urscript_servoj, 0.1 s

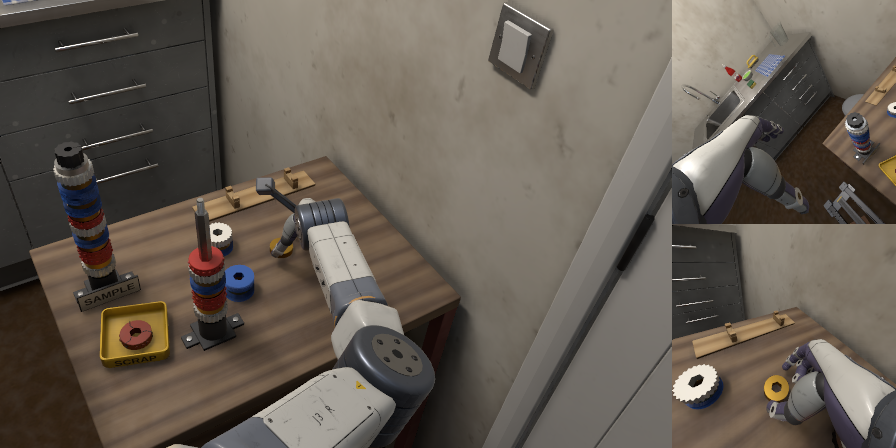R joints 47 49 -49 56 60 -36 47, 711 -468 30, 26 37 -89, 82 -58 0, 34, tips 15 13 124, 15 81 125, 6 44 74, -10 40 66, -21 39 60. L joints 101 11 -70 78 62 -97 60, 625 -8 417, 0 0 -100, -100 0 0, 96, tips 15 12 123, 21 -106 124, 4 -106 125, -13 -107 122, -28 -104 102. Torso joints 650. Base. Camera -76 -297 828, 69 -23 -68, -25 -97 7
servoj([0.8277, 0.8475, -0.8556, 0.9730, 1.0488, -0.6248, 0.8126]) # right
rq_move(165) # right
set_thumb([0.015, 0.013, 0.124]) # right
set_index([0.015, 0.081, 0.125]) # right
set_middle([0.006, 0.044, 0.074]) # right
set_ring([-0.010, 0.040, 0.066]) # right
set_little([-0.021, 0.039, 0.060]) # right
servoj([1.7640, 0.1991, -1.2230, 1.3541, 1.0807, -1.6994, 1.0452]) # left
rq_move(0) # left
set_thumb([0.015, 0.012, 0.123]) # left
set_index([0.021, -0.106, 0.124]) # left
set_middle([0.004, -0.106, 0.125]) # left
set_ring([-0.013, -0.107, 0.122]) # left
set_little([-0.028, -0.104, 0.102]) # left
set_torso([0.650])
set_base([0.000, 0.000, 0.0000])

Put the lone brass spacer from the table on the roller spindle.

servoj([0.8226, 0.8226, -0.8569, 0.9395, 1.0461, -0.6030, 0.8003]) # right
rq_move(164) # right
set_thumb([0.015, 0.013, 0.125]) # right
set_middle([0.006, 0.044, 0.075]) # right
set_ring([-0.010, 0.041, 0.066]) # right
set_little([-0.021, 0.040, 0.059]) # right
servoj([1.7642, 0.1993, -1.2228, 1.3552, 1.0809, -1.6998, 1.0459]) # left
set_base([0.000, 0.000, -0.0004])
